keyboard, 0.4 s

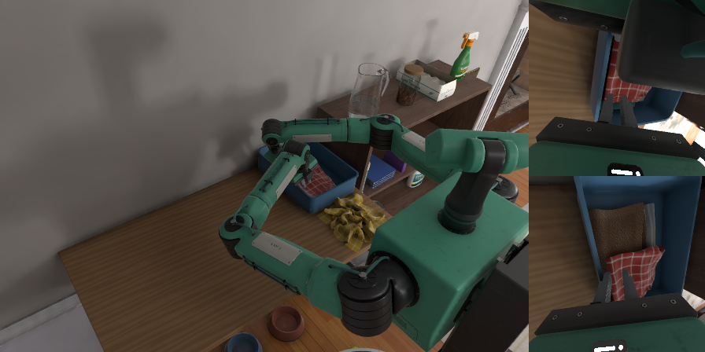R 126 1052 1252, 31 92 23, 72 -39 58, 21. L 191 1054 1168, 26 91 32, 72 -41 57, 14. Base. Camera 1158, 3 66 75, 100 -4 0

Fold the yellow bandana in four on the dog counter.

R> a4 r44 s2 k4 j4 L> r45 s7 k3 j6 z7
